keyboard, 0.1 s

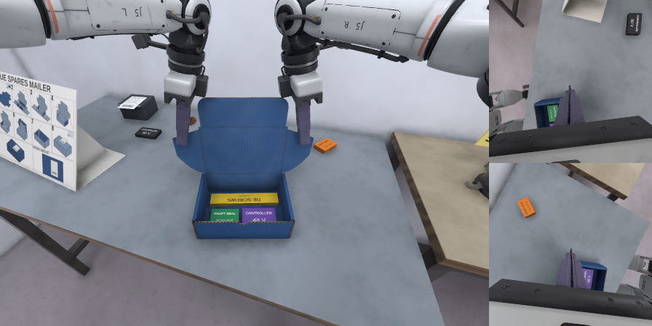R 147 294 417, 22 97 -3, 3 -3 -100, 2. L -152 293 414, -22 97 -3, -1 3 100, 2. Base. Head 0 42. Camera 1290, 0 67 74, 100 0 0

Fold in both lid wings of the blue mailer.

R> a1 r1 s2 e3 x1 L> s2 q3 j1 x1
